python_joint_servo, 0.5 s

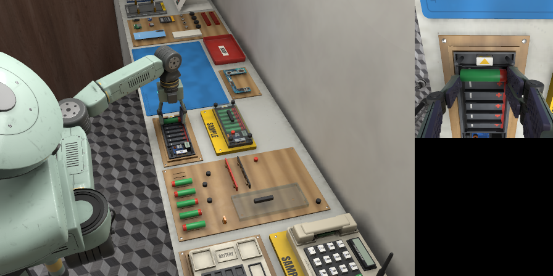R joints -91 104 88 72 77 97 -65, 588 489 862, 0 0 -100, 99 -13 0, 63. Torso joints 552. Base. Camera 286 -618 1783, 28 69 -67, 93 -37 0
arm.servo_j([-1.580, 1.819, 1.530, 1.258, 1.347, 1.685, -1.139])
arm.gripper.move(0.063)
torso.move(0.552)
base.move(0.000, 0.000, 0.000)

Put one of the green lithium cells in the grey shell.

arm.servo_j([-1.582, 1.798, 1.545, 1.271, 1.360, 1.664, -1.144])
arm.gripper.move(0.053)
